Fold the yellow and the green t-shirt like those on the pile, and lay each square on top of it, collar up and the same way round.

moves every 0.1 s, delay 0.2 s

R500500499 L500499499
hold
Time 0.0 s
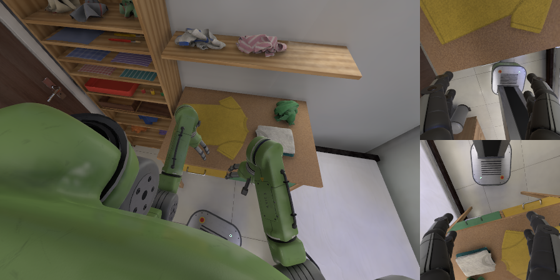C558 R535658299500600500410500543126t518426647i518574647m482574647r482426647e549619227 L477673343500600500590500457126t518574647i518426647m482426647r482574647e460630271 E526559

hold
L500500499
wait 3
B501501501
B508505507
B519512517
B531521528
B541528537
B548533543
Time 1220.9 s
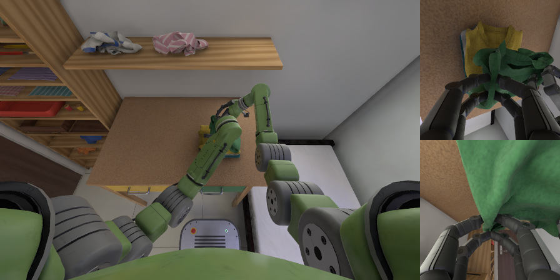C557 R511665394434575511490506401002t519490645i518508644m482506643r482496643e549619310 L513668359500591542500458591001t518511645i518494642m482493643r482510644e469635274 E500557

R489508499499500498500 L489510499498500500500
R489509498499500497500 L489509499498500500500
R489509499499501497500 L489509499i500526485
R489508499499501497500 L489509499498500500500
R489508499499500497500 L490508499
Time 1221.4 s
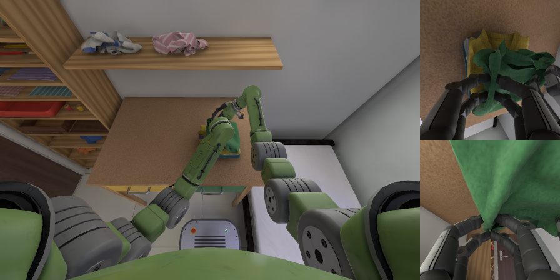C557 R505671394438578508491504400002t519490645i518508644m482506643r482496643e546619311 L508673359500593538500462593001t518511645i518494642m482493643r482510644e466636273 E500557

R493505498 L494505499499500500500
R497501499
hold
L500499499
hold
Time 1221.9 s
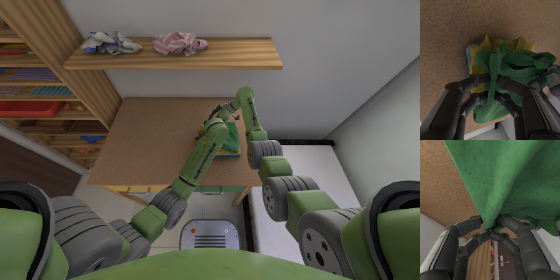C557 R502674394441580508491503400002t519490645i518508644m482506643r482496643e544618312 L505676359500593536500464593001t518511645i518494642m482493643r482510644e465636273 E500557

hold
hold
R499498498 L500499500
hold
hold
hold
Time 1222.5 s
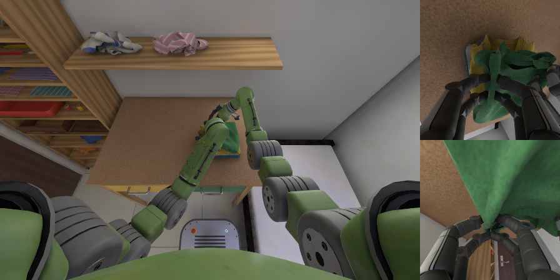C557 R502673394440580508491503400002t519490645i518508644m482506643r482496643e544618312 L505676360500593536500464593001t518511645i518494642m482493643r482510644e465636273 E500557

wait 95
R497503498499500499500 L497503499499500500500
R494507498498500498500 L495508498498500500500
R493510499498500498500 L493510498498500500500
R493510499499500497500 L493509499498500500500
R493509498499500497500 L493509499498500500500
R493509498498500498500 L493509499498500500500
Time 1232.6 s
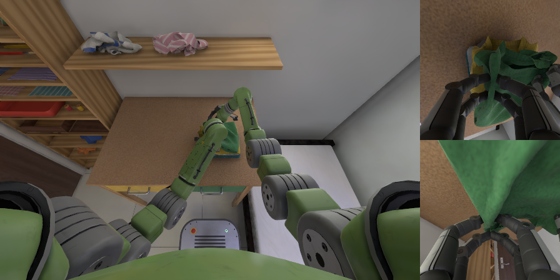C557 R500677394442582506491500400002t519490645i518508644m482506643r482496643e542617314 L503679359500594534501466594001t518511645i518494642m482493643r482510644e464637273 E500557

R494508498498500498500 L493509498498500500500
R494508498499500497500r500526483 L494508498498500500500
R496506498 L496506499
Re499501502
hold
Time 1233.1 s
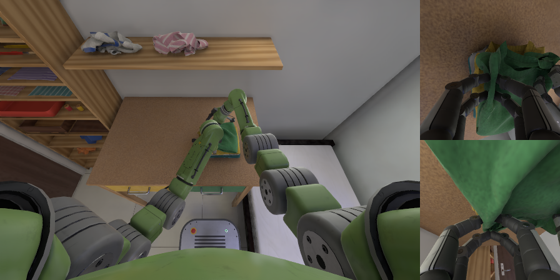C557 R496682394446584503491498400002t519490645i518508644m482506643r482496643e539614316 L500684359500595530501470595001t518511645i518494642m482493643r482510644e463638273 E500557

R500499497
hold
hold
hold
hold
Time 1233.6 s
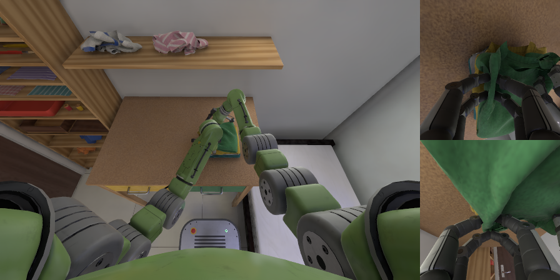C557 R496681393446584503491498400002t519490645i518509644m482506643r482496643e540615315 L500684359500595530501470595001t518511645i518494642m482493643r482510644e463637273 E500557

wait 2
R500499501m500474484r500526484 L500500497
R500499503t500516492i500478488m500481490r500518490 L500500495t500484492i500518491m500520489r500478488
R500499503t500503499i500495498m500498499r500501499 L499500495t500496498i500503500m500504498r500494498
R500499501t500495502i500506502m500509503r500490503 L499501496t500505501i500491504m500492503r500506502
R500499501t500490502i500512502m500514503r500485503 Lt500510501i500486504m500487503r500511502
Rt500493501i500508502m500508503r500491503 L500500497t501507501m500490502r500509502
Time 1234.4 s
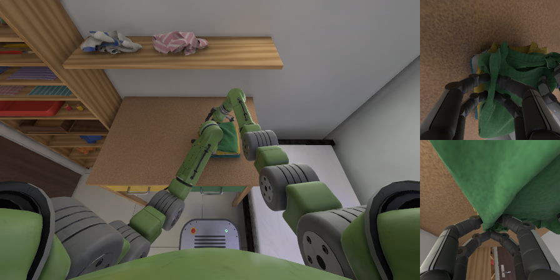C557 R496682395446584503491498400006t519488646i518511645m482508644r482493644e539612318 L500684358500595530501470595005t518512645i518492644m482490645r482511645e463638272 E500557

R500499500t500492500i500510501m500509501r500490501 L500499496t500508501i500489501m500490501r500510501
R500498501t500498499i500503500m500503500r500496500 L500500496t500503500i500496500m500496500r500504500
R500498501t500494500i500506500m500508500r500492500 L500500497t500506500i500494500m500494500r500506500
R500499500t500498500i500502500m500504500r500496500 L500500497t500502500i500498500m500498500r500502500
R500499500t500494500i500506500m500508500r500493500 L500500497t500505500i500495500m500495500r500505500
